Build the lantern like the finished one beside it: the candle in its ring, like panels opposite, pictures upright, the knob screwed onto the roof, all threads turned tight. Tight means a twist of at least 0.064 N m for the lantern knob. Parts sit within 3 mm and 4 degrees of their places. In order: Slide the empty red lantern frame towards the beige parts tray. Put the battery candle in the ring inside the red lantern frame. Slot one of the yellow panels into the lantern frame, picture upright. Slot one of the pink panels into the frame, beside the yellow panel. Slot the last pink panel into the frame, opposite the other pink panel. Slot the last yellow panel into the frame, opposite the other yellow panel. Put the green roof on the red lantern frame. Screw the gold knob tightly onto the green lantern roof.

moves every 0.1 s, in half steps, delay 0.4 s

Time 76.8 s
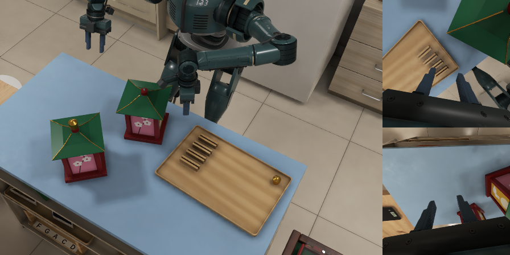C551 R417786574489594466595500469046e394744661 L509782498499600500491500600046e582721509

L596530450500468498500
L596530450500468498500
L596530450500468498500
L596530450500470500500
L596530450500470500500
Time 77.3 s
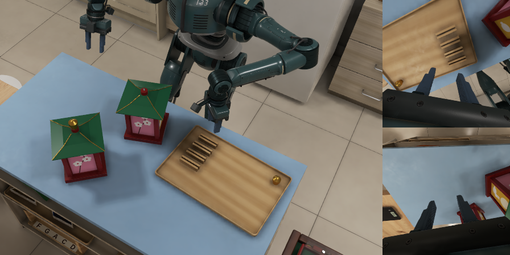C551 R417786574489594466595500469046e394744661 L534790485499600500464500593046e602729514

L596530450500468500500
L594528450500468498500
L596528450498470498500
L594528450498470498500
L588532455500470500500
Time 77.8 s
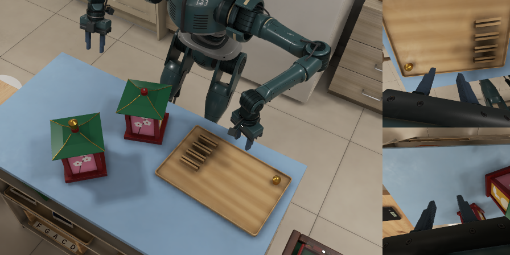C551 R417786574489594466595500469046e394744661 L559798472499600500439499579046e615738522

L571532463500470500500
L555542472500478498500
L538556480498490498500
L522560487
L511546494
